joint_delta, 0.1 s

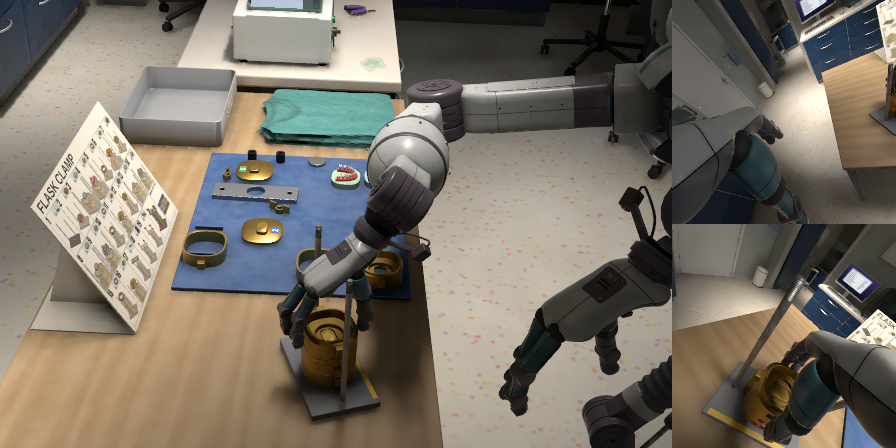R joints 104 18 -81 100 45 -80 63, 745 151 108, 0 0 -100, 95 30 0, 97, tips 21 -1 153, 34 116 155, 9 116 155. L joints 83 111 -38 136 81 -73 58, 476 491 322, 1 0 -100, -92 -39 -1, 119, tips 22 14 152, 30 -130 154, 6 -130 154. Torso joints 434. Base. Camera 792 1243 1019, -4 -84 -54, -100 2 4

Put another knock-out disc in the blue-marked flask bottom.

R504500504503505494499501t500500500i500500500m500501500 B500500500
